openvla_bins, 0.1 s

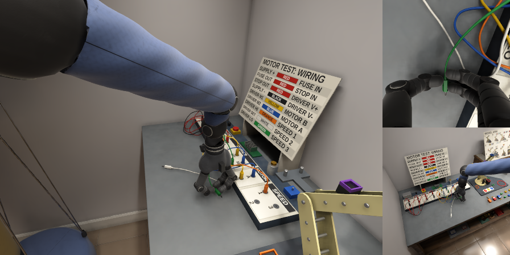R 88 225 714, 8 87 48, 90 -27 34, 5, tips 0 -17 158, 15 7 161, -15 14 160. Base. Camera 538, 0 -88 -47

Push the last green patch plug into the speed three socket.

128 128 128 128 128 128 0 128 128 128 128 128 128 128 127 127 128 128 128
